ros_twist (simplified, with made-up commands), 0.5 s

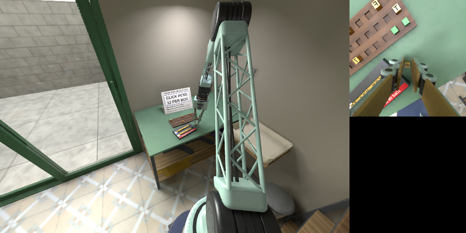R 698 -399 62, 2 3 -100, -71 -70 -4, 19. Base. Camera 56 171 804, 68 -35 -64, -46 -89 0

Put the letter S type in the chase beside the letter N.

twist: {linear: {x: 0.001, y: 0.000, z: -0.002}, angular: {x: -0.03, y: 0.02, z: 0.08}}
gripper: {position: 0.019}
cmd_vel: {linear: {x: 0.000, y: 0.000}, angular: {z: 0.000}}
